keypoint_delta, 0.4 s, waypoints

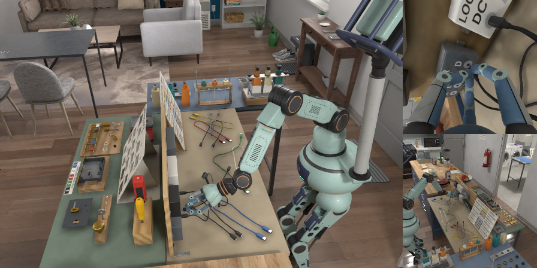R -73 1025 963, -87 47 -14, 48 88 -5, 2, tips 0 -2 143, 13 3 145, -11 5 145. Base. Camera 1965, -1 57 82, 100 2 0

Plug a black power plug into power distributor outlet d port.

R502497501502504500498496501t500503498i486499493m513495493 B500500500
